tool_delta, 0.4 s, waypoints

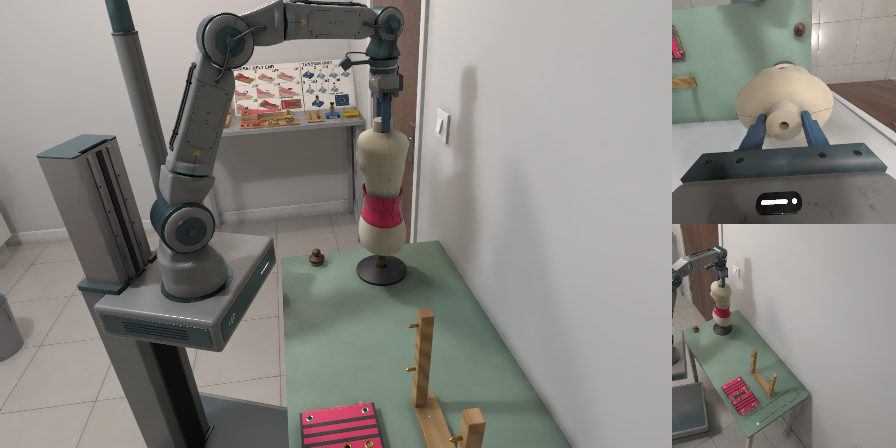R 100 323 1053, 0 100 -1, -14 1 99, 49. Base. Camera 1569, -2 50 87, 100 5 0

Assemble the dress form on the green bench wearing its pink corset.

R500500508500500500490 B500500500
